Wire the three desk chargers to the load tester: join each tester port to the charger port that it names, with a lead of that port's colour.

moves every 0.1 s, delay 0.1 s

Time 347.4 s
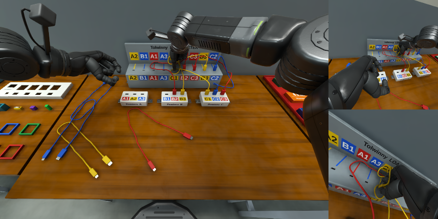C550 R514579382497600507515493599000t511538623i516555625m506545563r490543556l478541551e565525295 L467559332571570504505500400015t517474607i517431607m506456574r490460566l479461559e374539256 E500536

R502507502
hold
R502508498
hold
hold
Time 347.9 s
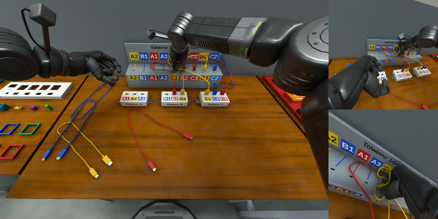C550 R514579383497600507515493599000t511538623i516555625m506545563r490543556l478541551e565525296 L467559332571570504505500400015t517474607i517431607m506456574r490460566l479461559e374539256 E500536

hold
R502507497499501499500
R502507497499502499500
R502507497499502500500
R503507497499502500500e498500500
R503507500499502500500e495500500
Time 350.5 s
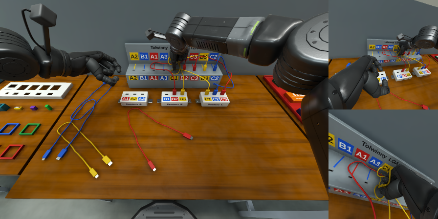C550 R514579383497600508520493598000t511537623i516554625m506545563r490543556l478541551e564524295 L467559332571570504505500400015t517474607i517431607m506456574r490460566l479461559e374539256 E500536

R501509498
R501509497
hold
hold
hold
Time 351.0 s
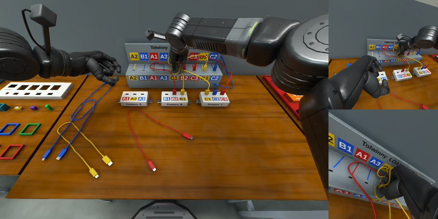C550 R514580383497600508520493598000t511537623i516554625m506545563r490543556l478541551e563525295 L467559332571570504505500400015t517474607i517431607m506456574r490460566l479461559e374539256 E500536

R502504498500500500500t506518494i503483493
R502501498t506516495i503484494
R502500498t505511497i502489496m500500502r500499502l500500501
Rt504501500i500500499m500499507r500499504l501497503
Rt503495501i498507500m500499510r500498508l501498505
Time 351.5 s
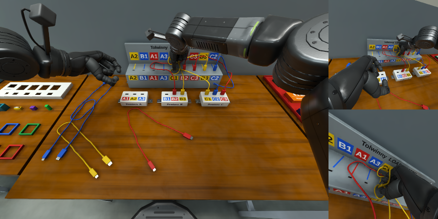C550 R514580383497600508520493598000t512537624i518555625m506545563r490543556l478542551e564524295 L467559332571570504505500400015t517474607i517431607m506456574r490460566l479461559e374539255 E500536

Rt503494501i498508500m500499509r500499505l500499504
Rt502494500i498507500m500500502l500500503
Rt500497500i498503500m500500502r500500502
Ri499500500l500500502
R500499499500499500500r500500502
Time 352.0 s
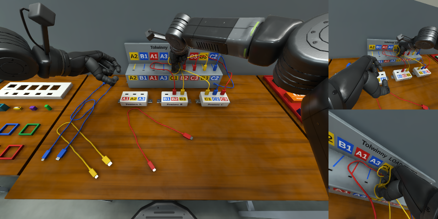C550 R514580382497600508520493598008t515531624i515563625m506544572r490541563l478539557e564524295 L467559331571570504505500400015t517474607i517431607m506456574r490460566l479461559e374539255 E500536

R501497499499496499500l500500502
R501495500498493499500r500499501
R502493500496490498500r500499501l501500501
R502493500496489498500
R502494499496490498500
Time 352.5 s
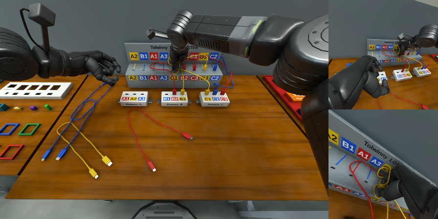C550 R514579382499600505513495599008t515530624i515563625m506543574r490540566l478539559e564525295 L467559332571570504505500400015t517474607i517431607m506456574r490460566l479461559e374539255 E500536

R502495499497492499500
hold
R501498499499498500500
R501499499
hold
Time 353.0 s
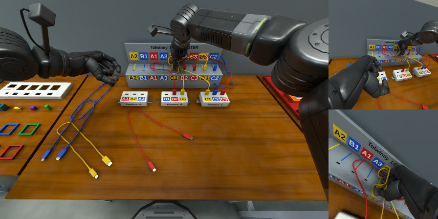C550 R514577382500600500501500600007t515531624i515563625m506543574r490540566l479539559e565526295 L467559331571570504505500400015t517474607i517431607m506456574r490460566l479461559e374539255 E500536

hold
R501501500
R501503501t500503500i500498500
R501503500t500505500i500496500
Rt500505500i500495500e497499500
